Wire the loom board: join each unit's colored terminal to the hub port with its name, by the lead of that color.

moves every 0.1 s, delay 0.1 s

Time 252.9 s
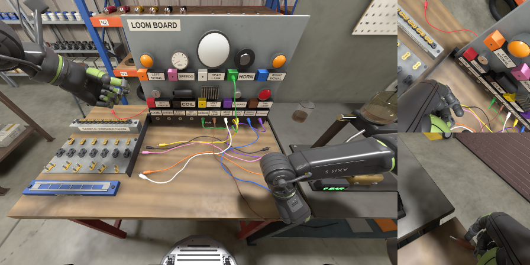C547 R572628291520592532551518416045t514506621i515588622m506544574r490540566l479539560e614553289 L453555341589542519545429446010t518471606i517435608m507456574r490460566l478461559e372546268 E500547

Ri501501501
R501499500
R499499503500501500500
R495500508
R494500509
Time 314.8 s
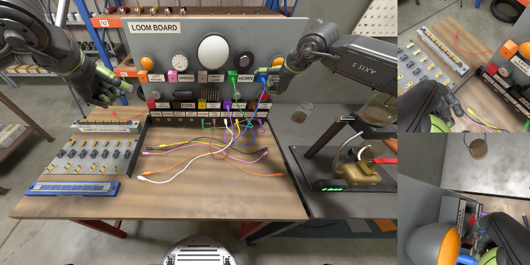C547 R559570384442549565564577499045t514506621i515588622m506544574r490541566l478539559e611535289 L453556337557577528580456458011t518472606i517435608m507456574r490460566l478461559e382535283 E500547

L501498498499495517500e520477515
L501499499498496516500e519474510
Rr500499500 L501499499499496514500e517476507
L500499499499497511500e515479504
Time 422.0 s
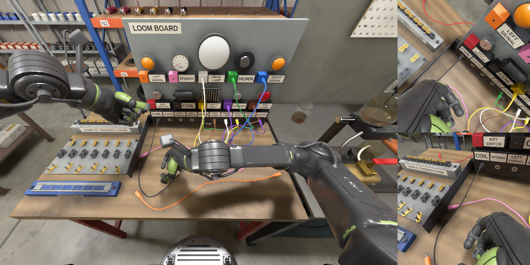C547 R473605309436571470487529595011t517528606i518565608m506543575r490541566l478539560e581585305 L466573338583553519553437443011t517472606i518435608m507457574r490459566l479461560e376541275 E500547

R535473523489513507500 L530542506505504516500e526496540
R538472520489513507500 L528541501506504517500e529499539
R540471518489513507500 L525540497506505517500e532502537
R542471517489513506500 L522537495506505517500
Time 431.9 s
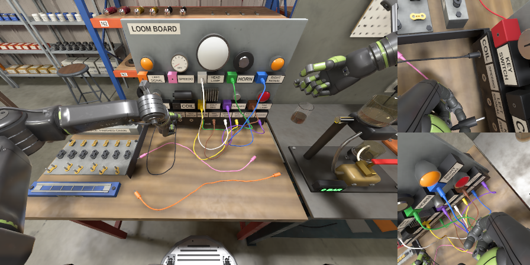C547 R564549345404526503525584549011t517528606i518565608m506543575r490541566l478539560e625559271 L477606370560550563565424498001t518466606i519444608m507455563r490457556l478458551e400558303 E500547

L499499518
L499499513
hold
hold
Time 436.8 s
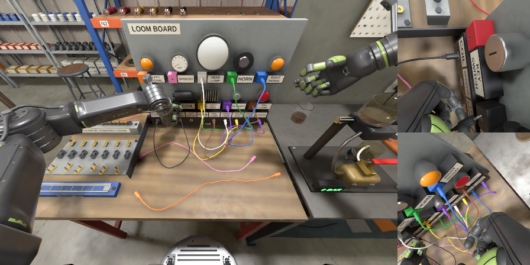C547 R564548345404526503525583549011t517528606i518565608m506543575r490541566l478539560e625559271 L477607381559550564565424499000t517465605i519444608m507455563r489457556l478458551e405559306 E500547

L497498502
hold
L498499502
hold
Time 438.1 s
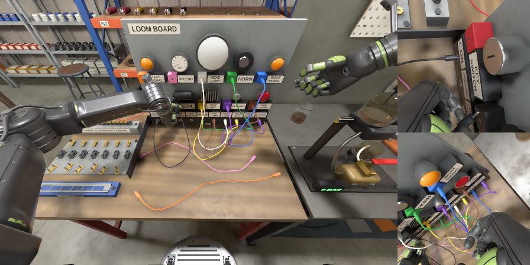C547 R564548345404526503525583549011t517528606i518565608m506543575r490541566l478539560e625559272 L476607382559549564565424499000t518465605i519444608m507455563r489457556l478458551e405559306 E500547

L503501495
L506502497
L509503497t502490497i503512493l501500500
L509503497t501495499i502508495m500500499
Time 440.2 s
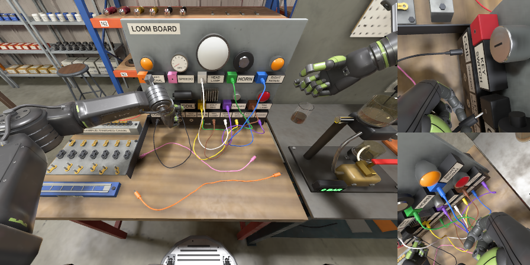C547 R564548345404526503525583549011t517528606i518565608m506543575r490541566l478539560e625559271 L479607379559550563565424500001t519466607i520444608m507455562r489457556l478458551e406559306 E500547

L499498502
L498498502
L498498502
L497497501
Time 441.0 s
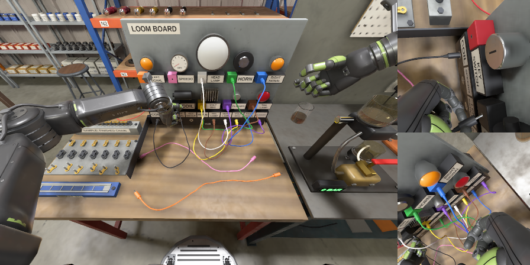C547 R564549345404526503525584549011t517528606i518565608m506543575r490541566l478539560e625559271 L477605380559550563565424500001t519466607i519444608m507455562r489457556l478458551e405558306 E500547

L495495498t501488494i502512493
L495496499t502487493i503513491
L495496499t501486492i503514490
L495495499t502485492i504515490
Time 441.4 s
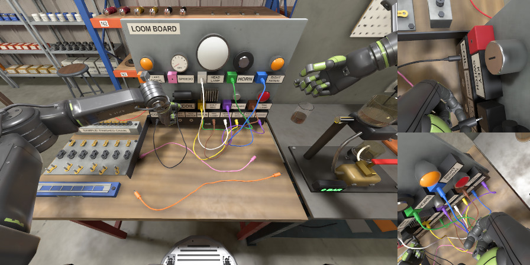C547 R564549345404526503525584549011t517528606i518565608m506543575r490541566l478539560e625559271 L476604380559550563565424500001t518465607i519444608m507455563r489457556l478458551e404557305 E500547

L495495500
L496496501t501484490
L497497502501500500500
hold
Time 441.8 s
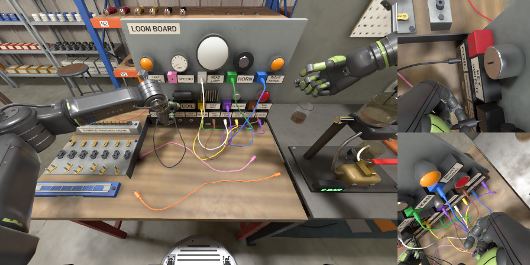C547 R564548345404526503525583549011t517528606i518565608m506543575r490541566l478539560e625559271 L475604380559550563565424500001t517465607i518444609m507455563r489457555l478458551e403557305 E500547

hold
Lt503483489i504517488
L499498504t503482488i504518487
L499498508t503481488i504519487
L499498509
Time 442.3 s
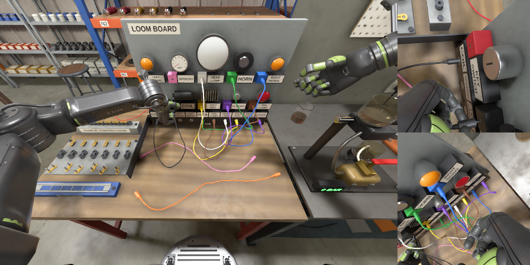C547 R564548345404526503525583549011t517528606i518565608m506543575r490541566l478539560e625559271 L475604381559550563565424500001t517465607i518443609m507455563r489457555l478458551e404557305 E500547

L499498508
L499498507
L499498507
L499498507
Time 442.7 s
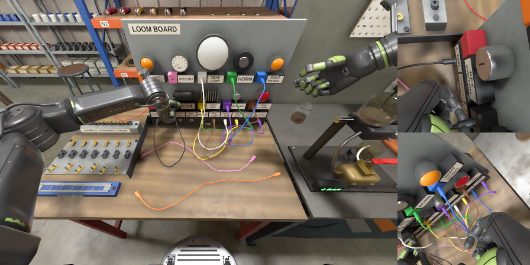C547 R564548346404526503525583549011t517528606i518565608m506543575r490541566l478539560e625559272 L475604383559550563565424500000t517465606i518443609m507455563r489457556l478458551e405557307 E500547

L499498508
L498498508
L498498509
hold
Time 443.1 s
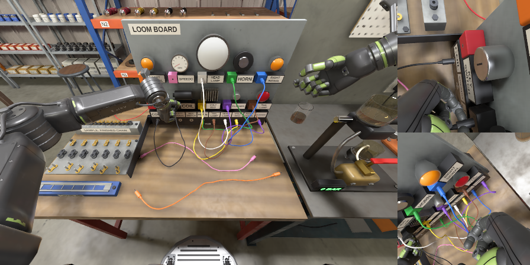C547 R564548346404526503525583549011t517528606i518565608m506543575r490541566l478539560e625559273 L475604384559551563565424500000t515464606i518443609m507455563r489457556l478458551e406557307 E500547

hold
L498498503
L498498500t504486492i503514490m500500502r500501502l500501501
L499499499t503497499i501503496m500501507r500501504l501501503
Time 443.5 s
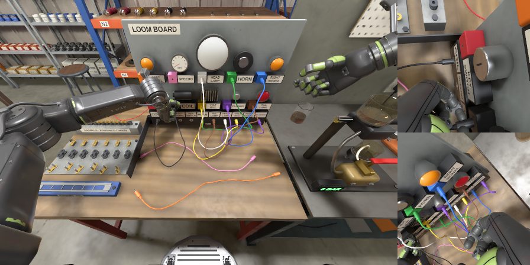C547 R564549346404526503525584549011t517528606i518565608m506543575r490541566l478539560e625559272 L475604384559550563565424500000t515464606i519443609m507455563r489457556l478458551e405557306 E500547

Lt502505501i499493498m499500508r501503507l501502507
Lt502508502i499492499m499500506r501501505l501501504
Lt502508502i499492500r500501504
Lt500503500i499497501m500500502r500500504l500500502
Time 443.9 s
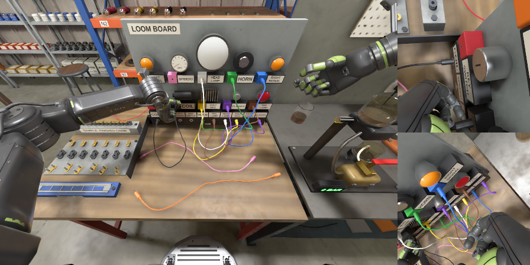C547 R564549345404527503525584549011t517528606i518565608m506543575r490541566l478539560e625559271 L475603384559550563565424500011t518471608i518435607m506456571r490460562l479460556e405557306 E500547

Lt500500499m500500502r500500505
Li500501500r500500505
Lm500500502r500500505l500500501
Ll500501501
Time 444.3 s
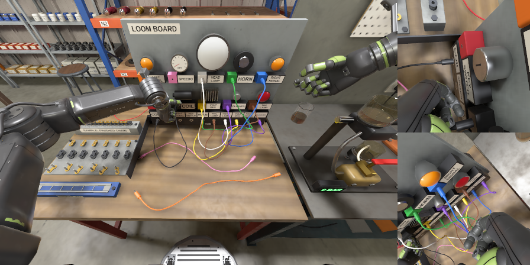C547 R564548345404526503525584549011t517528606i518565608m506543575r490541566l478539560e625559271 L475603383559550563565424500011t518471607i517435608m506456573r490460568l478460558e405557306 E500547

L499500498
Lr499499500
hold
Lr499499499l501500500
hold
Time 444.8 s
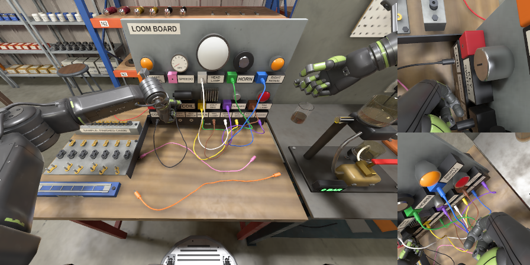C547 R564549345404526503525584549011t517528606i518565608m506543575r490541566l478539560e625559271 L475604383559550563565424500011t518471607i517435608m506456574r489460568l478461559e405557306 E500547

R498503498 L498498495i500499500r500500499
R496510496 L497497489i500499500
R495517495500501499500 L495494482i500500499r501500499
R494522494499504497500 L493490474i500501500
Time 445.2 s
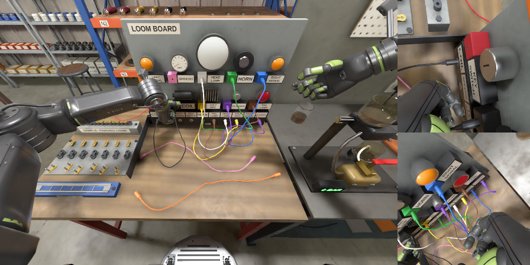C547 R563553344404527504525583549011t517528606i518565608m506543575r490541566l478539560e626560268 L474603379559550563565424500011t518471607i518434608m506456574r490460567l479461559e402557304 E500547

R493526493497507494500 L491486471500502502500r500500499
R493528492496510491500 L490483471499507507500
R493528492496513490500 L490481473498510511500
R493528493495514489500 L491480473498511513500
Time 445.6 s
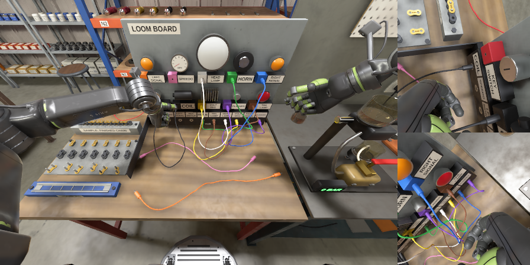C547 R561566342409538516541582540011t517528606i518565608m506543575r490541566l478539560e628561264 L470596367559556558571430495011t518471607i518435608m506456574r490460567l479461559e396552300 E500547

R493528494494514489500 L490477474498512513500
R492527494495514489500 L490475475498512513500
R493525493495514488500 L489473475498512513500
R493524493495514489500 L488470474498512513500
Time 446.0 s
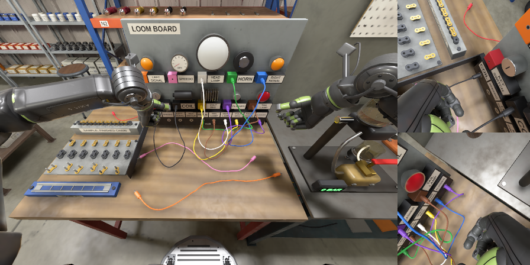C547 R559579340422555530562575523011t517528606i518565608m506543575r490541566l478539560e627562266 L466587356556569546582445483011t518471607i518435608m506456574r490460567l479461559e392544297 E500547

R493523494495514489500 L486466474497511513500e494476490
R494523495494514489500 L485463474497511513500e495475489
R494522495494514489500 L485463475498511512500e494476487
R494522495494514489500 L484464478498510511500e494480487
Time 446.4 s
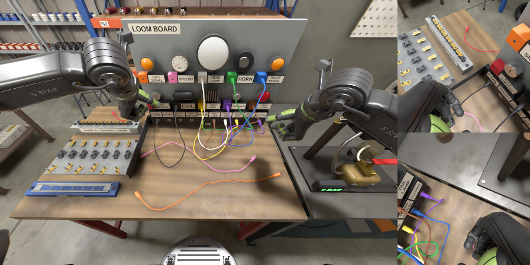C547 R557590339440569540576565502011t517528606i518565608m506543575r490541566l478539560e622565275 L459572344548581534587460471011t518471607i518435608m506456574r490460567l479461559e389534291 E500547

R494520495495514489500e485503524 L486467482499508509500
R495520496495514489500e484497524 L487471485499506507500
R495519496495514489500e484492524 L489478488499504505500
R495519496494514489500e482493525 L492483492e497488490
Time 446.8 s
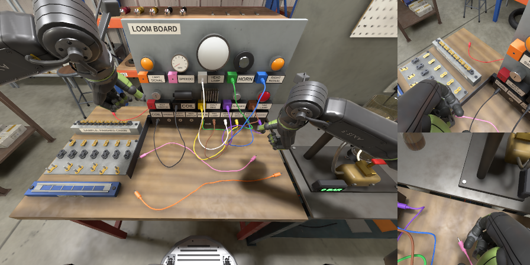C547 R556599338461581544584551481011t517528606i518565608m506543575r490541566l478539560e616564285 L454560338542586528588469463011t518471607i518435608m506456574r490460567l479461559e387529287 E500547

R496519496494514489500e480493525 L495489495e497488491
R496517497495513489500e480490523 L498494497
R496517497495514489500e478491523
R496517497494514489500e477494522
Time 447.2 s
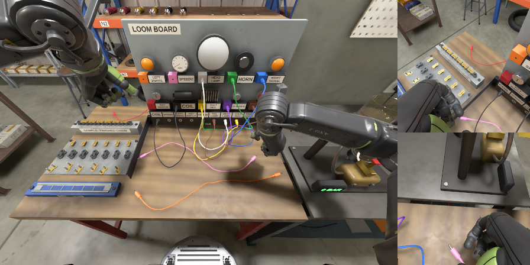C547 R556608336485589543585534460011t517528606i518565608m506543575r490541566l478539560e607561295 L452557337542586528588469463011t518471607i518435608m506456574r490460567l479461559e387525284 E500547

R497516497494514489500e476491521
R497515497495514489500e475488520
R497515497495514489500e473491519
R498515498495513489500e473494517
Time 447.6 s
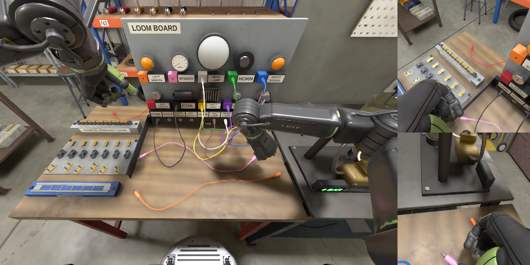C547 R555615335510593537579515440011t517528606i518565608m506543575r490541566l478539560e596557304 L452557337542586528588469463011t518471607i518435608m506456574r490460567l479461559e387525284 E500547

R498514499495513490500e474494515
R498514498495512491500e475497513
R498518498496509493500e479499510
R499524498e484499507
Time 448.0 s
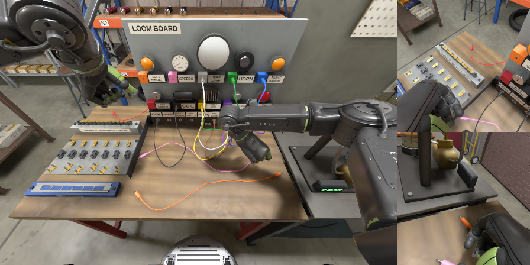C547 R555623335529592527568500427011t517528606i518565608m506543575r490541566l478539560e586555310 L452557337542586528588469463011t518471607i518435608m506456574r490460567l479461559e387525284 E500547

R499525498e488497505
R500520498e490495504
R500513498e492497503
hold
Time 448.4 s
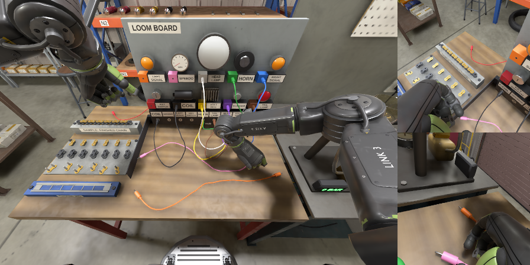C547 R555631334529592527568500426011t517528606i518565608m506543575r490541566l478539560e581554312 L452557337542586528588469463011t518471607i518435608m506456574r490460567l479461559e387525284 E500547

hold
R501499499
hold
hold
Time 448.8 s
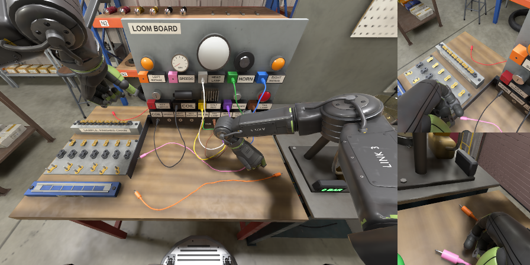C547 R555631334529592527568500427011t517528606i518565608m506543575r490541566l478539560e581554312 L452557337542586528588469463011t518471607i518435608m506456574r490460567l479461559e387525284 E500547

hold
R502499499 L502498499
hold
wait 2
R501499500
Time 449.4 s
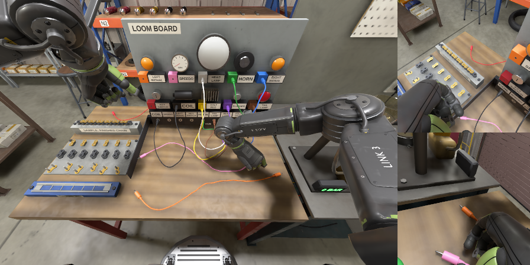C547 R556631334529592527568500427011t517528606i518565608m506543575r490541566l478539560e581554311 L453557337542586528588469463011t518471607i518435608m506456574r490460567l479461559e387525284 E500547

R502500501
R504501502
R505502502
R505502502
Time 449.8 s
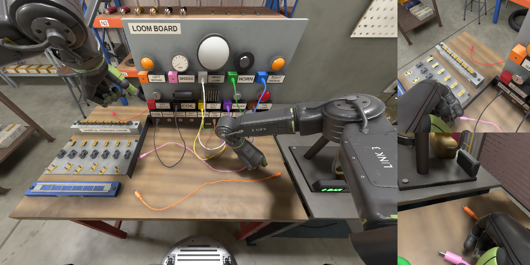C547 R557632335529592527568500427011t517528606i518565608m506543575r490541566l478539560e582554311 L453557337542586528588469463011t518471607i518435608m506456574r490460567l479461559e387525284 E500547

R504501502
R504501502
R503503501
R502504500500499500500
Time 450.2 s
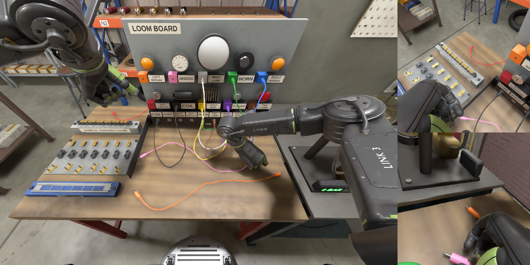C547 R558633337529592527568500427011t517528606i518565608m506543575r490541566l478539560e582555311 L453557337542586528588469463011t518471607i518435608m506456574r490460567l479461559e387525284 E500547

R500504499
R500505499
R500505499
R501504499
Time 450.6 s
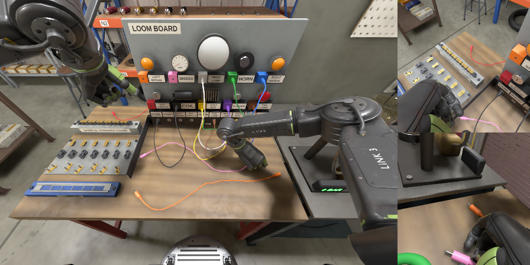C547 R558636337528592527568500427011t517528606i518565608m506543575r490541566l478539560e582556311 L453557337542586528588469463011t518471607i518435608m506456574r490460567l479461559e387525284 E500547

R501504499
R501505499
R500499499
Rt500500501
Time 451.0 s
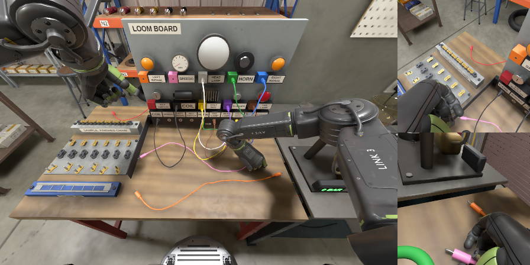C547 R558636337528592527569500427011t517528606i518565608m506543575r490541566l478539560e581557312 L453557337542586528588469463011t518471607i518435608m506456574r490460567l479461559e387525285 E500547

hold
hold
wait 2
Rt500505500i500495500
hold
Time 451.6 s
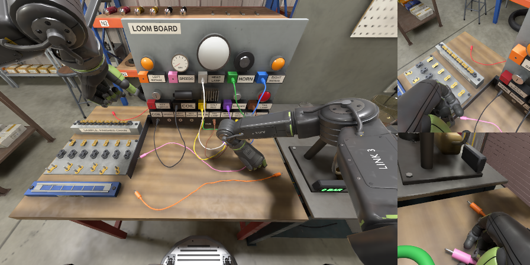C547 R558636337528592527569500427011t517529606i518565608m506543575r490541566l478539560e581556311 L453557337542586528588469463011t518471607i518435608m506456574r490460567l479461559e387525284 E500547

R501500499i500495500
Ri501495500
R501501499t500501500i501495500
Rt500502500i501495500
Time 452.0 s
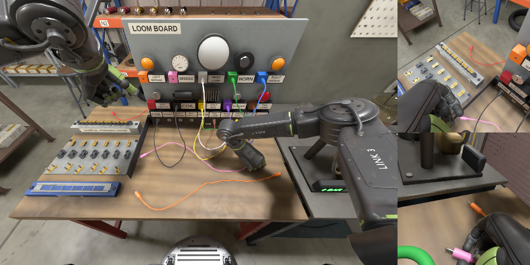C547 R558636337528592527568500427002t518533606i519558608m506543575r490541566l478539560e582556311 L453557337542586528588469463011t518471607i518435608m506456574r490460567l479461559e387525284 E500547

Rt500500499i500499499m500500499
Rt500502498i500498498m500500497r500500498l501500498
R500500499t500505497i500496497r500500497
Rm500500497l501500497
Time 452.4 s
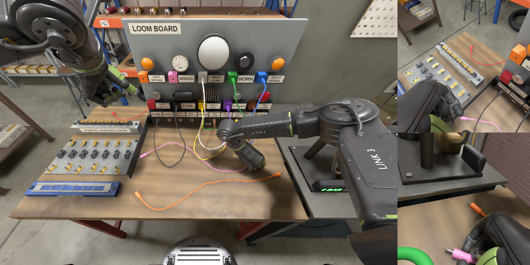C547 R558637337528592527568500427002t518534605i519557607m506544573r490541565l479539558e581557311 L453557337542586528588469463011t518471607i518435608m506456574r490460567l479461559e387525285 E500547

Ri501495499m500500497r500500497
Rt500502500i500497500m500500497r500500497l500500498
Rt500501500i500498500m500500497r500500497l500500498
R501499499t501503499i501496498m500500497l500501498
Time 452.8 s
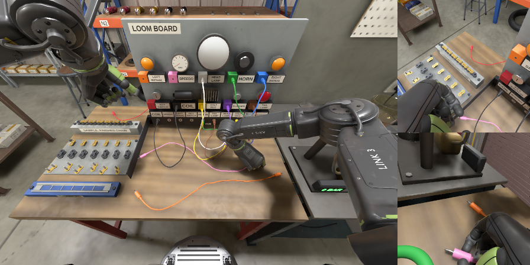C547 R558636337528592527569500427001t518534606i518557608m507544569r490541561l479539556e581556311 L453557337542586528588469463011t518471607i518435608m506456574r490460567l479461559e387525284 E500547

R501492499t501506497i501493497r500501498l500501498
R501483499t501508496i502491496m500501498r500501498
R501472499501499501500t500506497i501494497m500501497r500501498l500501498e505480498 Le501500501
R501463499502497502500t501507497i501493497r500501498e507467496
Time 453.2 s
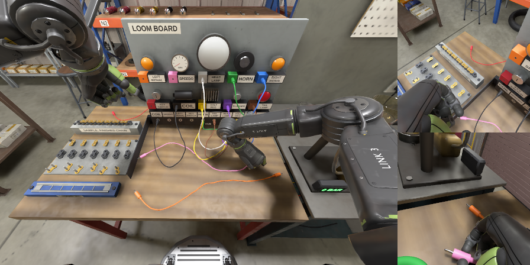C547 R558632336528592527569500427001t518534606i519556608m507544566r490541559l479540553e583552311 L453557337542586528588469463011t518471607i518435608m506456574r490460567l479461559e387525284 E500547

R501455499504493506500t501508496i501493496l500501498e516461490
R502451498506489509500m500500499r499501498
R503450498508488511500t501507497
R504451498508487511500
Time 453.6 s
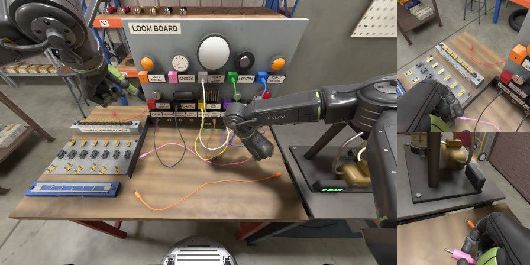C547 R558613336515592536576512437001t518535606i519556608m507545563r490542556l478542551e593536304 L453557337542586528588469463011t518471607i518435608m506456574r490460567l479461559e387525284 E500547

R504451498508487511500
R504453498508487510500r500501500
R503454498508487510500
R503454497508487510500t501509496i502491495
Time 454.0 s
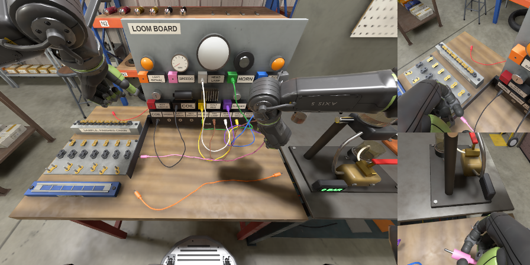C547 R559592336492587548583532455001t518534606i519556608m507545563r490543556l478542551e607529291 L453557337542586528588469463011t518471607i518435608m506456574r490460567l479461559e387525285 E500547

R504452497508487511500t501511495i502490494e527491465
R504451498508487511500t501507497i501493496m500501499e524494466
R504450498508487511500e521499469
R503449498509486511500e518501471
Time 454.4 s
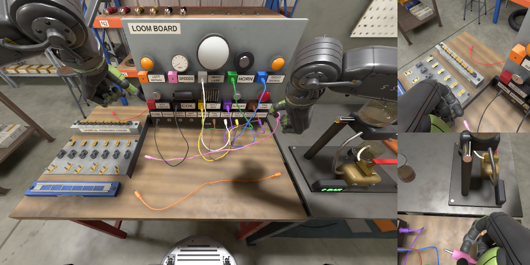C547 R559571336468578554583550477001t518535606i520556608m507545563r490543556l478542551e617526276 L453557337542586528588469463011t518471607i518435608m506456574r490460567l479461559e387525285 E500547

R503448498508487510500
R502447499508489509500
R502446500507493508500t501508496i501492495
R503445500507496507500t501510495i501490494
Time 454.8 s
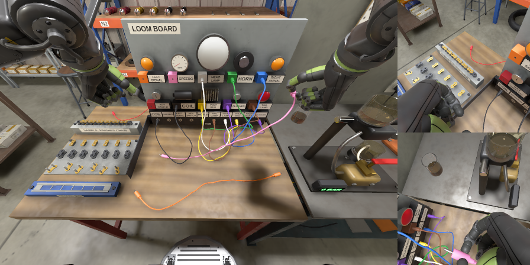C547 R559548336447565555577564498001t518535606i520556608m507546562r490543556l478542551e621526268 L453557337542586528588469463011t518471607i518435608m506456574r490460567l479461559e387525285 E500547

R504445501507498506500t501512494i501489493e497487494
R505445502507499505500t501513493i502488492
R506446503507499505500t502514492i502486491
R506447504507499506500t502515492
